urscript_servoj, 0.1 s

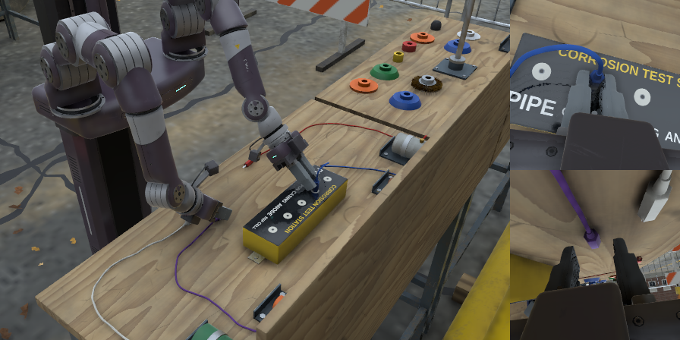R joints 12 51 23 92 65 49 18, 437 -112 30, -1 71 -71, -100 -1 0, 38. L joints -21 20 72 54 -116 21 136, 589 59 82, 72 6 -69, 9 -100 0, 13. Torso joints 770. Base. Camera 1086 -811 863, -49 63 -60, 79 61 0
servoj([0.2097, 0.8936, 0.3947, 1.6126, 1.1416, 0.8619, 0.3107]) # right
rq_move(152) # right
servoj([-0.3738, 0.3507, 1.2570, 0.9410, -2.0176, 0.3657, 2.3785]) # left
rq_move(219) # left
set_torso([0.770])
set_base([0.000, 0.000, 0.0000])

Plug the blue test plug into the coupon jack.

servoj([0.2094, 0.9204, 0.4023, 1.5913, 1.1546, 0.8540, 0.2925]) # right
servoj([-0.3734, 0.3530, 1.2585, 0.9383, -2.0173, 0.3668, 2.3802]) # left
rq_move(254) # left
